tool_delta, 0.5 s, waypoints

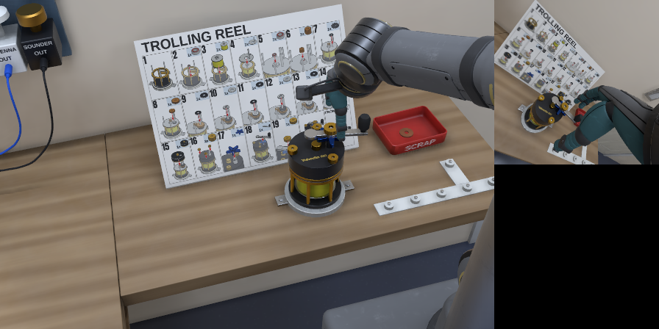R 109 570 673, 0 100 0, -2 0 100, 70, tips 13 -2 105, 20 81 106, 5 81 106. Base. Camera 1658, -4 70 71, 100 6 0

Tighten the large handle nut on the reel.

R500491496500500476500t500500500i500500500m500500500 B500500500
